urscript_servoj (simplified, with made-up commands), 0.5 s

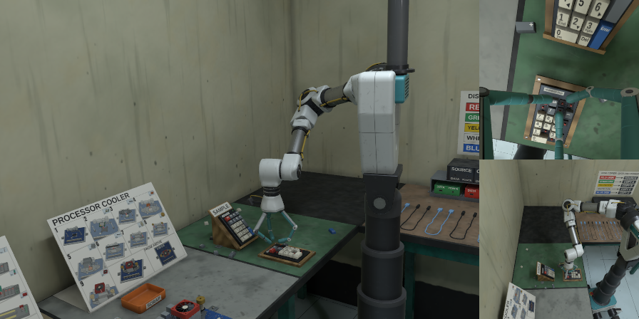R joints 77 39 -126 122 55 -60 -149, 391 -122 20, 0 0 -100, -44 -90 0, 29, tips 0 -20 168, 18 10 168, -18 11 168. Torso joints 504. Base. Camera -156 1266 724, 42 -88 -24, -91 -42 -6
servoj([1.3510, 0.6884, -2.1967, 2.1213, 0.9549, -1.0542, -2.5999])
rq_move(213)
set_thumb([0.000, -0.020, 0.168])
set_index([0.018, 0.010, 0.168])
set_middle([-0.018, 0.011, 0.168])
set_torso([0.504])
set_base([0.000, 0.000, 0.0000])

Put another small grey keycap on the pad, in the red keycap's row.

servoj([1.2897, 0.8977, -2.1458, 2.0857, 0.9478, -1.0189, -2.2955])
rq_move(198)
set_thumb([0.000, -0.026, 0.168])
set_index([0.023, 0.013, 0.168])
set_middle([-0.023, 0.013, 0.168])
set_base([0.000, 0.000, 0.0002])
